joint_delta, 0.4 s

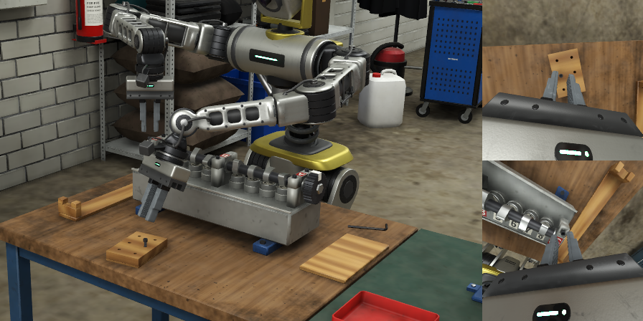R joints 105 27 -97 95 -76 89 -162, 445 -83 205, 0 0 -100, 76 -65 0, 18. L joints 86 23 -95 65 74 -61 38, 646 132 96, 43 -7 -90, -15 -99 0, 18. Torso joints 393. Base. Camera 1694 1295 738, -72 -62 -31, -66 75 4

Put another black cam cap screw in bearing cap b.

R500500500500500499501500 L475495496489483523503501 B500500500
